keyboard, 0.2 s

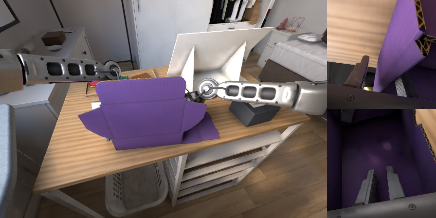R -3 402 334, -69 72 -7, -12 -2 99, 20. L -156 384 269, 8 81 -58, 99 -1 12, 45. Base. Head -8 44. Camera 1240, 0 69 72, 100 0 0

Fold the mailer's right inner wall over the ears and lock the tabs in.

L> x1
